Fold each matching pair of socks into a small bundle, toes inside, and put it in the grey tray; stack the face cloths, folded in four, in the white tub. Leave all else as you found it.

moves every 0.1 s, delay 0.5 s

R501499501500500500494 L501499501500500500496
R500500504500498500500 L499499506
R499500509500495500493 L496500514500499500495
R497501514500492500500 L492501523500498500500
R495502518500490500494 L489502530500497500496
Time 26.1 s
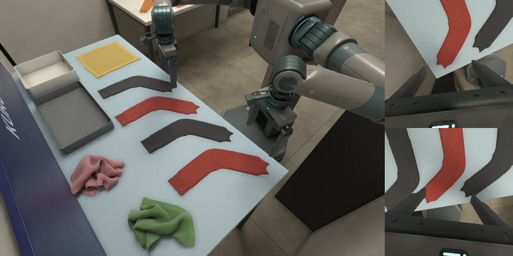C553 R474657443500600500462500593128e473600528 L559651355500600500462500592128e641596338

R494503522500487500500 L486503534500497500500
R494503524500485500494 L485503538500497500496
R493504526500484500500 L484504542500497500500
R493504528500483500495 L483504545500496500496e464478502
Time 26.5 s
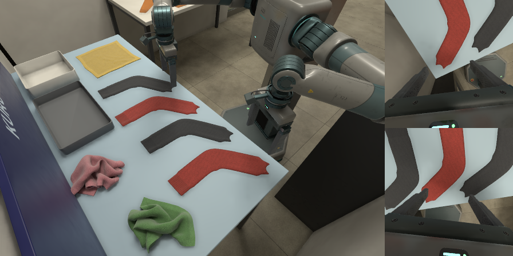C553 R474657444500600500460500591116e473600528 L558651356500600500462500592119e641596337

R492505530500482500500 L482505548500496501500e461476504
R492505532500480500494 L481505550500496501495
R491505533500480500500 L481505552500496500500
R491505534500479500494 L480505553501495500496
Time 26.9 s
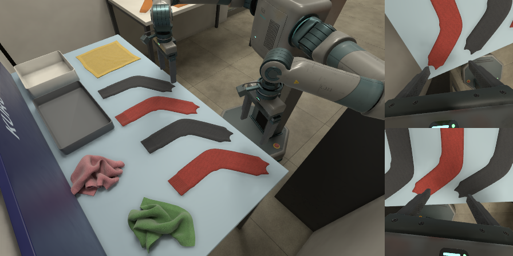C553 R472658450500600500448500585104e472601534 L554652366501600500459500591111e634592337

R491505535500478500500 L480506554501495500500
R491505536500478500494 L480506555501495500496e444476515
R491505536500478500500 L482506555501496501500
R491506536500477500494 L482505555500496501496
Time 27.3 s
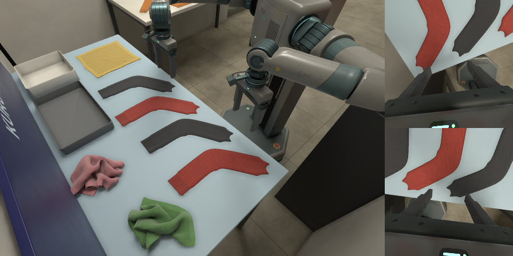C553 R469660459500600500432500573093e470603542 L548654381500600499455501589102e623585338

R490506536500477500500e502503534 L484505553500496501500
R490506536500477500494 L484506552501496500494
R490505536500478500500 L486506551501496500500
R491505535500478500494 L487506551501496500495e447486528
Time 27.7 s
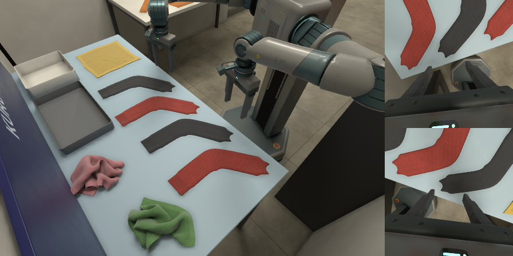C553 R466662469500600500417500556081e470605552 L542656397501600500450501587094e607578341

R491505534500479500500 L489506553501496500500
R492505533500480500495 L490507555501495500494
R492505532501481500500 L491507557500495500500
R492505530501481500494 L491508559500495501495
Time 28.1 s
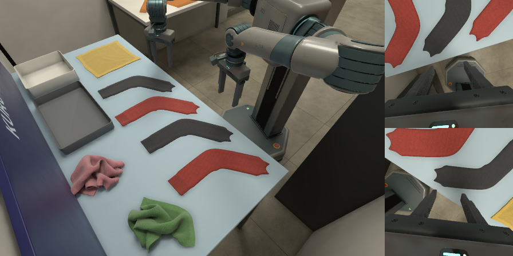C553 R462664481500600500405500531069e470607566 L536658415500600499446501584084e586571350

R493504528501482500500 L492508560500495501500e446492547
R494504526500483500494 L492508561501495501494e449492550
R495503523500485500500 L494508561501495500500
R495503521500487500494 L495508561501496500495
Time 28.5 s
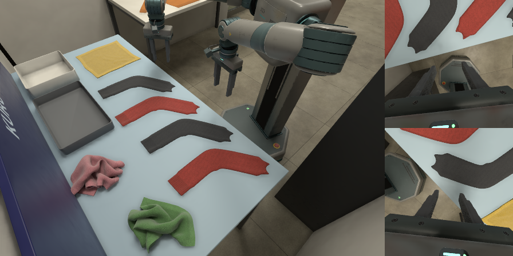C553 R460666490500600499401500512058e471608573 L533660429501600500443501582073e574567357

R496502518500489500500 L495508559501496500500
R497502515500491500500 L495508557501496500494
R498501511500493500500 L496508554501496500500
L497507551501496500494
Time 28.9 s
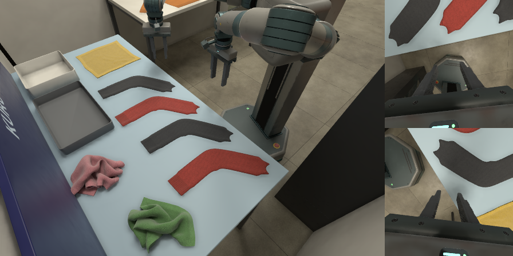C553 R457667499500600500400500493046e473609581 L530663447500600499438501579062e557564371

L498506547501496501500e476501546
L498505542500497501495
L499505536500497501500
L499504530
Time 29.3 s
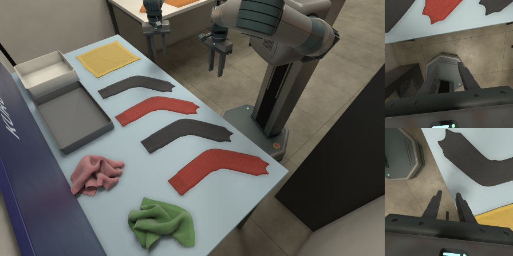C553 R456668505500600500402500481040e475610586 L528665465501600499435501576051e543562388

L499502521501498500500
L500501512
hold
hold
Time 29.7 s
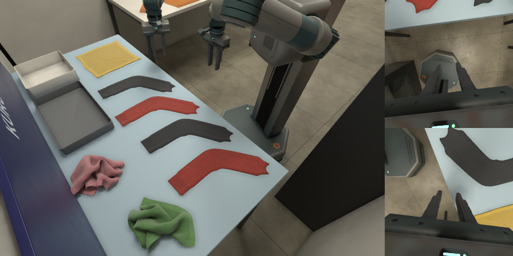C553 R455669506500600500402500479040e475610588 L527667479500600499432501573040e535562403

hold
hold
hold
R502498499
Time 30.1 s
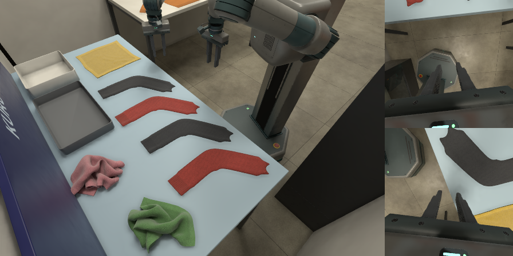C553 R455669506500600500402500479040e475610588 L526668486500600500430500572040e531563410

L502499499
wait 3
B501500501
B506498508
B516495521
B527492537
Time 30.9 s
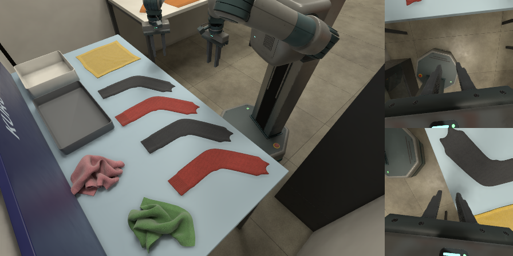C553 R456668505500600500402500479040e475610588 L526668486500600500430500572040e531563411

B537490550
L499500498 B546489560
B552488567
B554487572
